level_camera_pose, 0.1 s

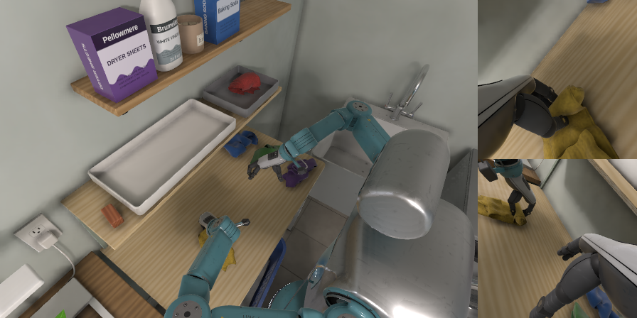R 125 785 602, 0 100 0, -99 0 11, 96, tips 15 -12 123, 21 106 124, 4 106 125. L -79 906 438, -1 100 1, 66 2 -75, 6, tips 17 -39 123, 24 -59 124, 4 -61 125. Base. Camera 1787, 2 75 66, 100 -3 0
R531696400500600500401500511096t500500500i500500500m500500500 L480726360499600501566502425006t500500500i500500500m500500500 B500500500

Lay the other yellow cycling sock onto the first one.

L481724359495600507564509424000t503471486i496520491m500510496
